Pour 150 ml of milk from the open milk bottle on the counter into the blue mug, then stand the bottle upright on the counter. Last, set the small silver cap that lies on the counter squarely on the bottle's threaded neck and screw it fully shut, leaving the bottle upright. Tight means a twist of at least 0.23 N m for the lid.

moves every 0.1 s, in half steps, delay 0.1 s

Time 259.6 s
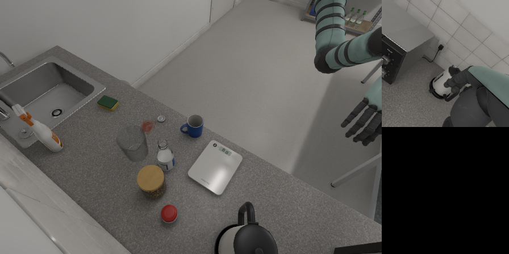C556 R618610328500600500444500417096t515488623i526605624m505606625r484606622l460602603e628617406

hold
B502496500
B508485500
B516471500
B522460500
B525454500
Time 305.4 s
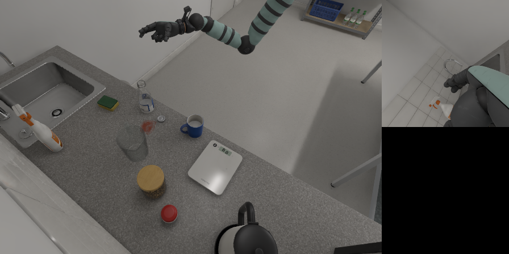C556 R459622450463500407407500537096t515488623i526606624m505607625r489540566l473537560e574661497

hold
hold
hold
hold
hold
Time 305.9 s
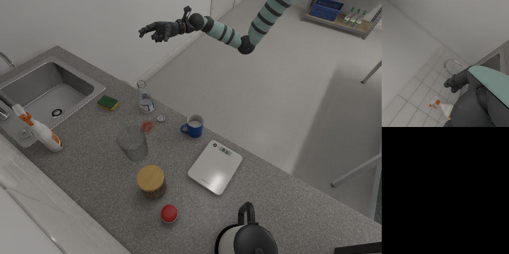C556 R459622450463500407407500537096t515488623i526606624m505607625r489540566l473537560e574661497

hold
hold
hold
hold
hold
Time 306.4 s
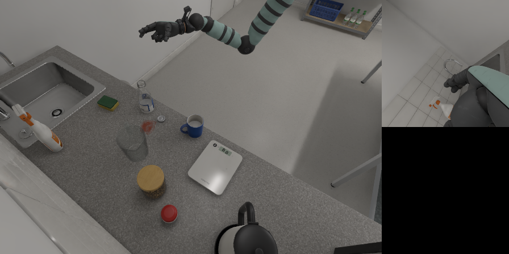C556 R459622450463500407407500537096t515488623i526606624m505607625r489540566l473537560e574661497

hold
hold
hold
hold
hold
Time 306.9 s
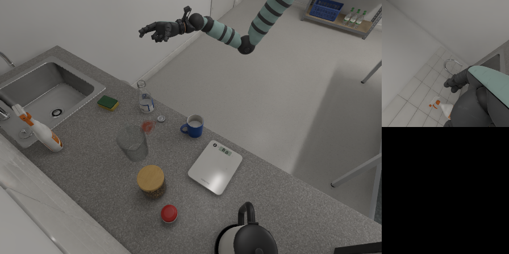C556 R459622450463500407407500537096t515488623i526606624m505607625r489540566l473537560e574661497

hold
hold
hold
hold
hold
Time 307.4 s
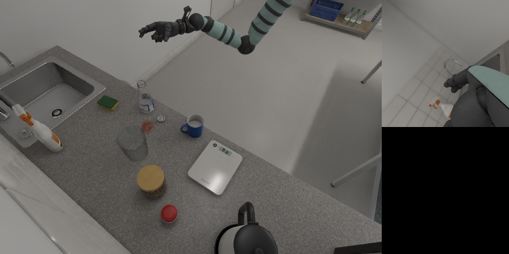C556 R459622450463500407407500537096t515488623i526606624m505607625r489540566l473537560e574661497

hold
hold
hold
hold
hold
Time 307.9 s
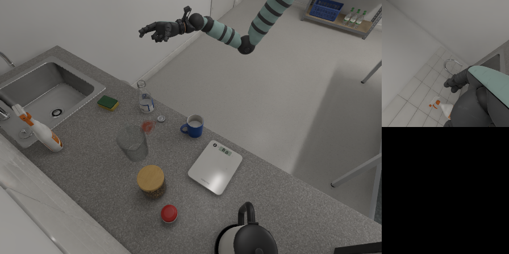C556 R459622450463500407407500537096t515488623i526606624m505607625r489540566l473537560e574661497

hold
R502502497502498501500t500508502i500499501m500498500
R501506494506494501500t500511502i500495501m500495500
R502512489513492505500t500513501i499493501m500492500
R503518483519488507500t500512500i499491500m500490500
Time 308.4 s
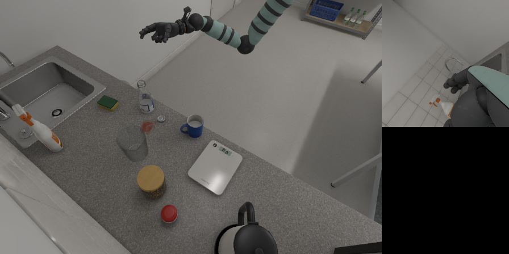C556 R460624448466504406406496534087t515499625i525600625m505602625r489540566l473537560e573661497

R505524475524484507500t500511500i499490500m500489500
R503526474527482509500t500505500i499490500m500489500
R504528472530480508500t500503500i499495500m500490500
R505528471530480508500i500495500m500495500
R505528468530480508500t500504500i500499500m500500499
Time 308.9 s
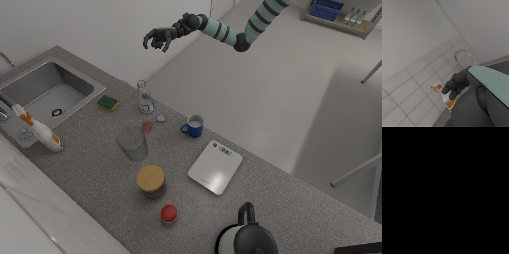C556 R462632441481527406403483515063t515509624i524588625m505586625r489540566l473537560e566658498

R505530468532480509500t500511499i500495500m500497499r500500498l500500499
R504528470532480509500t499500500i500498500m500498500r500500499l500501500
R506528469530480508500t500496500i500498500r500500501l500500501
R506528469530480508500r500500501l500500501
R505528468531480511500
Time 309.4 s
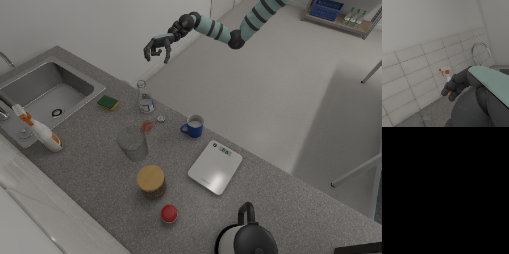C556 R464641433495552415404474489059t515510624i524584625m505584625r489540566l473538560e558653497

R505528468531482511500
R507530467530482508500
R507530467530480508500
R506528466530480508500
R506528466532480509500
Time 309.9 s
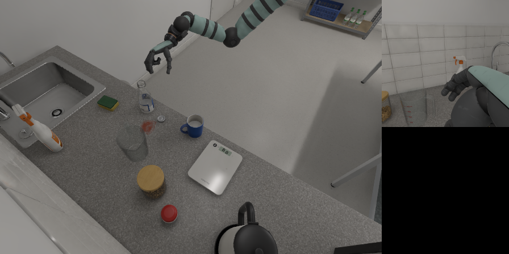C556 R466651423504576436412472462060t515509624i524584625m505584625r489540566l473538560e550648493

R506528466532480509500
R507530467529480510500
R507532467529482510500
R506538466532482509500
R501544466532480509500
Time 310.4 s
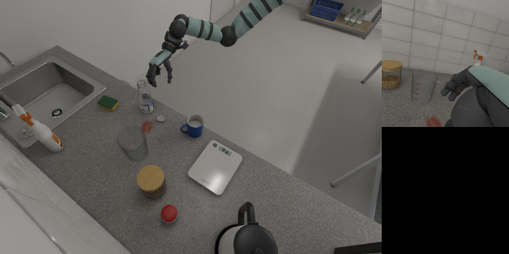C556 R468660416506591459422479441060t515509624i524584625m505584625r489540566l473538560e545642485

R495554469530480508500
R491564472529482510500
R488574472529482510500
R485580473529482510500
R483574477527484509500
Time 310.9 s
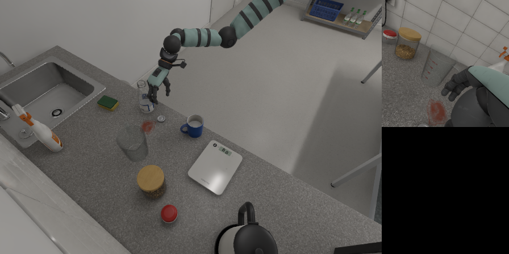C556 R465679409504599487436492423060t515509624i524584625m505584625r489540566l473538560e543639476

R488562481521486508500
R491542488515490506500
R494526494509496505500
R498512496
hold
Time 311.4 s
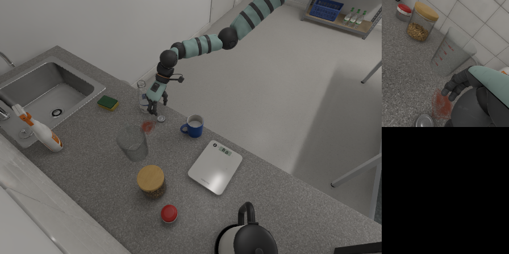C556 R463690406500600500443500418060t515509624i524584625m505584625r489540566l473538560e543637471

R500498500500500500500
R500498500
hold
R500502500
R500510500
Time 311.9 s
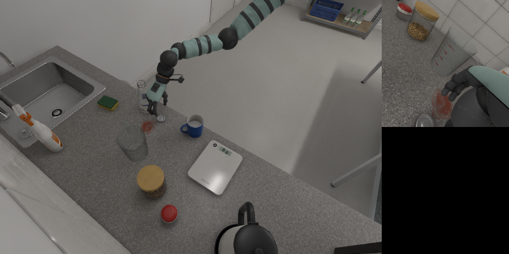C556 R463690406500600500443500418060t515509624i524584625m505584625r489540566l473538560e543637471

R500522500
R499542502
R499558502
R500558500
R500552500
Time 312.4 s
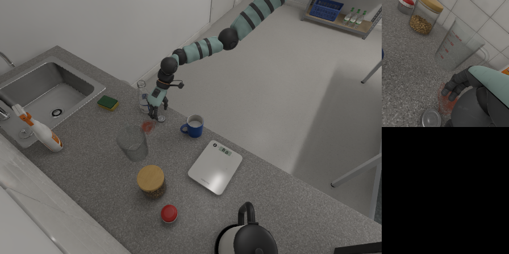C556 R463702407500600500443500418060t515509624i524584625m505584625r489540566l473538560e544637470

R498538499
R500526500
R498512499
hold
hold
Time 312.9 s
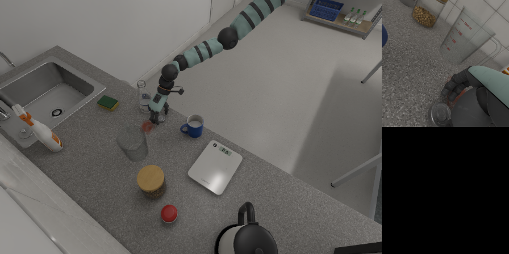C556 R462708406500600500443500418060t515509624i524584625m505584625r489540566l473538560e543636469

hold
hold
R500504500
R500506500
R501508498
